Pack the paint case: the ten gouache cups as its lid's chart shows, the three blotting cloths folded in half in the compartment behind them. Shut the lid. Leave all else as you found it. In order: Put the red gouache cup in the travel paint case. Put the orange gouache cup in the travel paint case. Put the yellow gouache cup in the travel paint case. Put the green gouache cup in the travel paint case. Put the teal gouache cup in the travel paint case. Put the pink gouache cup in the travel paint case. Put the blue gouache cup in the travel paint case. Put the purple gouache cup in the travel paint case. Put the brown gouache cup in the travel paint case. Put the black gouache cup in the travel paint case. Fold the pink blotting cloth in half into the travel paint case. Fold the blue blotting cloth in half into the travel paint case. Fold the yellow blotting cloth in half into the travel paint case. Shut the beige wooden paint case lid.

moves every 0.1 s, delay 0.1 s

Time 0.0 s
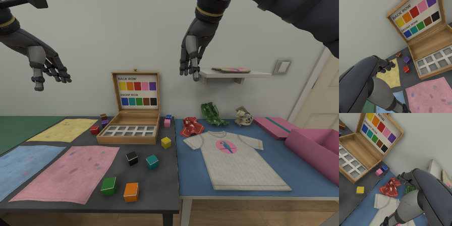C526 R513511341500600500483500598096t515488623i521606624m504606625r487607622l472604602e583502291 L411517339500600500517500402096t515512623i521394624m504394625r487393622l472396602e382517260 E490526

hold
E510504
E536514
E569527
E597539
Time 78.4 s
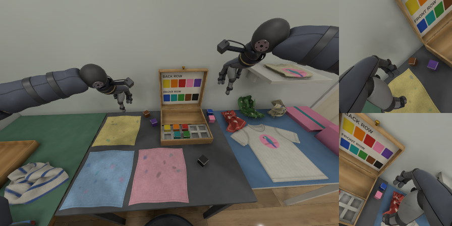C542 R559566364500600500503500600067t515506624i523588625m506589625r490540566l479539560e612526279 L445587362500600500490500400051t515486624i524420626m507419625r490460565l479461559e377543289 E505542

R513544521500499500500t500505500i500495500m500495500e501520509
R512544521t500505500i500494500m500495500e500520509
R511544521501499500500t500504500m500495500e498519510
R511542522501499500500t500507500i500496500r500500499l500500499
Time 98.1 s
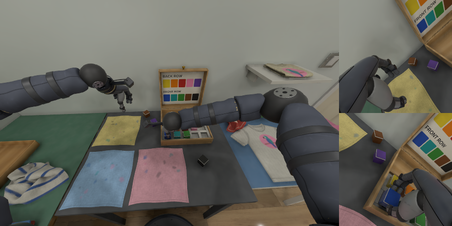C542 R495625348500600500494500600031t514524624i524570625m506570625r490542556l478542551e572547309 L445587362500600500490500400051t515486624i524420626m507419625r490460565l479461559e377543289 E505542

hold
R500500500
Ri499494499m500494499r500501500
R500500500
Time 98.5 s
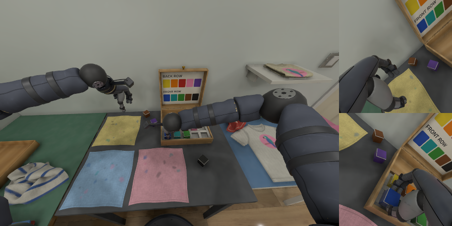C542 R495625348500600500494500600031t514524624i524570625m506570625r490542556l478542551e571548309 L445587362500600500490500400051t515486624i524420626m507419625r490460565l479461559e377543289 E505542

Rt501511498i499495499m500495499
Rt500503499i500498499m500498499
Rt500499500i500501500m500500499r500499500
Rt500498500i500502500m500502500
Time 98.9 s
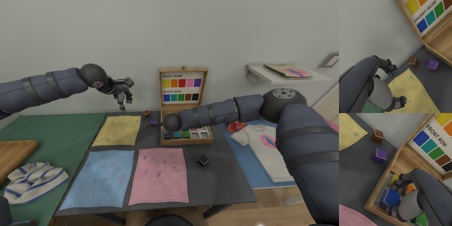C542 R495626348500600500494500600033t514523624i524571625m506571626r490543556l478542551e571548309 L445587362500600500490500400051t515486624i524420626m507419625r490460565l479461559e377543289 E505542

Rt500498500i500502500m500502500
hold
Rm500501500r500499502l500499501
Rr500499504l500498504
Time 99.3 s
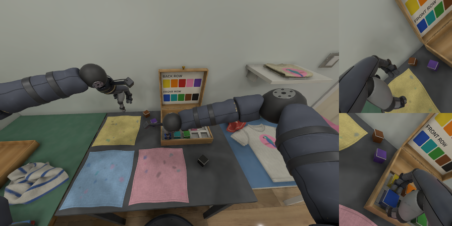C542 R495625348500600500494500600037t514521624i524573625m506573625r490542557l478542551e571548309 L445587362500600500490500400051t515486624i524420626m507419625r490460565l479461559e377543289 E505542

Rt501500500l501497504
Rr500499506l501499505
hold
Rr500500504l500500503
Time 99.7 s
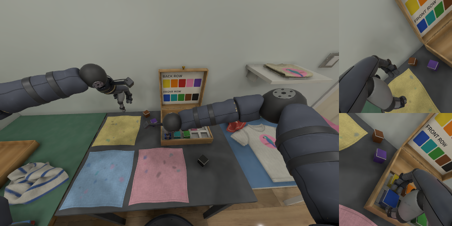C542 R495625348500600500494500600037t515521624i524573625m506573625r491540563l479539557e571548309 L445587362500600500490500400051t515486624i524420626m507419625r490460565l479461559e377543289 E505542

R500497500r500500502
R500492500r500500502l500500502
R500485500
R501479499
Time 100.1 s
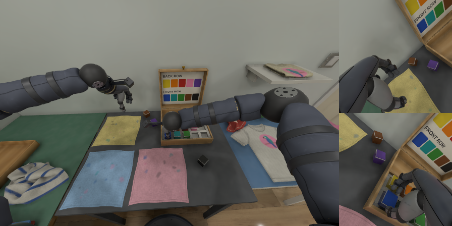C542 R495623348500600500495500600037t515521624i524573625m506573625r491540566l478539559e572547309 L445587362500600500490500400051t515486624i524420626m507419625r490460565l479461559e377543289 E505542

R503473499
R507469499499501500500t500499500i500502500m500501500 L501501501500499500500
R521474496499502500500 L503504502500497500500
R536481494500503500500t500498500i500502500m500502500 L505506504500495500500
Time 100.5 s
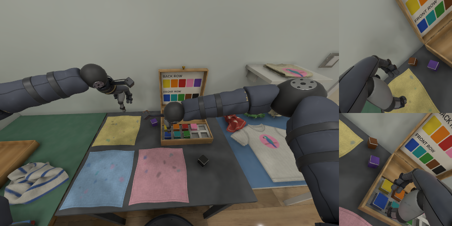C542 R498611348500600500495500600038t515520624i524574625m506574626r491540566l478539559e575540308 L445588362500600500492500400051t515486624i524420626m507419625r490460565l479461559e377543290 E505542

R546488492500504500500t500498500 L508507505500494500500
R549493491500504500500t500497500i500502500m500502500e541491480 L508507506500493500500
R549494491500504500500t500498500 L507508506500493500500
R549494492500505500500t500498500i500502500m500502500 L506509505500493500500
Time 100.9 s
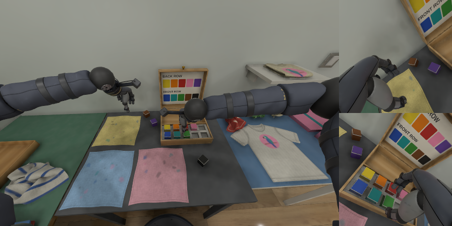C542 R517607344500600501501499600043t515518624i524576625m506576626r491540566l478539559e590536300 L448591365500600500501500400051t515486624i524420626m507419625r490460565l479461559e380543293 E505542

R549494492499505500500 L506509505500493500500
R549494491499504500500t500498500i500502500m500502500 L507508506500493500500
R550494491500504499500 L508508506500493500500
R550495491500504499500t500498500i500502500m500502500 L507508505500493500500
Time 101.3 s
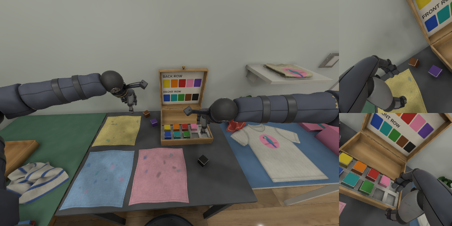C542 R539604340500600500508500600047t515516624i524578625m506578626r491540566l478539559e608535288 L451595367500600500511500401051t515486624i524420626m507419625r490460565l479461559e384544298 E505542

R549494492500504500500e532502461 L510509507501493500500
R549495492500505500500e529503460 L514511508501492500500
R549496493499506500500 L519513510500491500500
R550497494499506500500t500499500 L523514512500490500500
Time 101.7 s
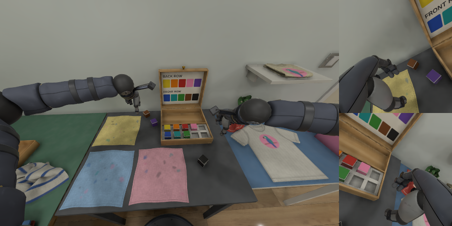C542 R560602337500600501515499599050t515515624i524579625m506579626r491540566l478539559e623537271 L456599370500600500523500403051t515486624i524420626m507419625r490460565l479461559e390545303 E505542

R550497494500506500500 L525515513500490501500
R550497493500506499500i500501500m500501499 L525516513500490501500e533504520
R549497493500506499500 L524516512500490500500e533505518
R548497494500506500500m500501500 L522516511500490500500e531507515
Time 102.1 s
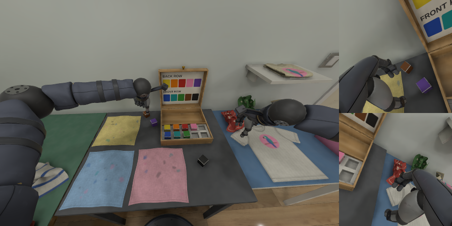C542 R582600334500600500524500597051t514514624i524580625m506580625r491540566l478539559e631542253 L466606376500600500537500407051t515486624i524420626m507419625r490460565l479461559e403547312 E505542

R544498495500506500500 L517517509501493500500e525507511
R541499496500506500500 L511519506501496500500
R537499497500505499500 L504520502500498500500
R533499497500504499500 L500520500
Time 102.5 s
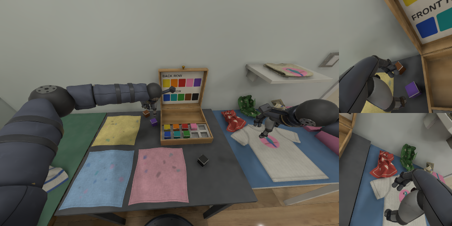C542 R603599332500600500533500594051t514514624i524580625m506581625r491540566l478539559e635549238 L473614379499600500546500411051t515486624i524420626m507419625r490460565l479461559e415551318 E505542

R529499497500504500500 L499518500
R526500498500503500500 L500515500
R519500499500502500500 L501511500
R511500499 L500507500
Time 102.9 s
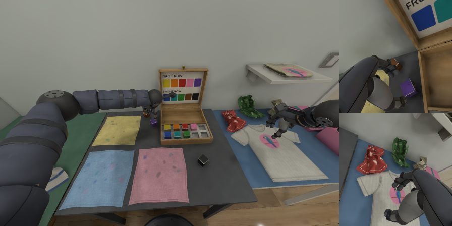C542 R613599331500600500537500593051t514514624i524580625m506581625r491540566l478539559e636551233 L473621379499600500546500411051t515486624i524420626m507419625r490460565l479461559e416554318 E505542

R504500500500501499500
L499501500
hold
hold
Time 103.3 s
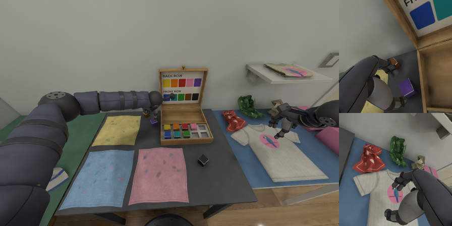C542 R615599331500600500538500593051t514514624i524580625m506581625r491540566l478539559e636552232 L473622379500600500546500411051t515486624i524420626m507419625r490460565l479461559e416555318 E505542

L501502500
L500505500
L500510501
L500513502
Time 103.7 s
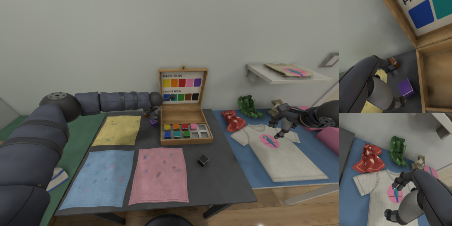C542 R615599331500600500538500593051t514514624i524580625m506581625r491540566l478539559e636551232 L473624380500600500546500411051t515486624i524420626m507419625r490460565l479461559e416556318 E505542

L500514502
L500514501
L500513500
L499510500e503502501
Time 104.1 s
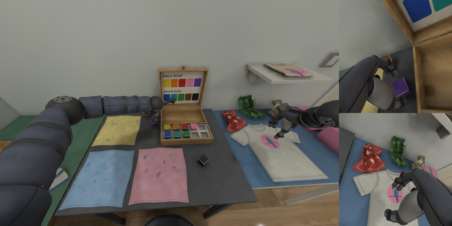C542 R615599331500600500538500593051t514514624i524580625m506581625r491540566l478539559e636551232 L473630380500600500546500411051t515486624i524420626m507419625r490460565l479461559e417559318 E505542

L499507500
L500505500
hold
hold
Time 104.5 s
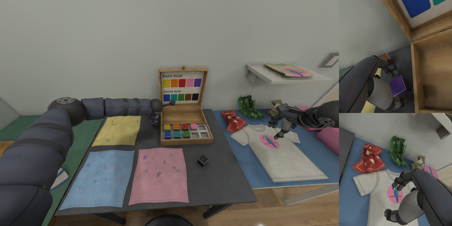C542 R615600331500600500538500593051t514514624i524580625m506581625r491540566l478539559e636552232 L473633380499600500546500411051t515486624i524420626m507419625r490460565l479461559e418560318 E505542

hold
Lt500491500i500509500m500508500
Lt500488500i500512500m500512500
Lt500488500i500513500m500512500
Lt500496500i500506500
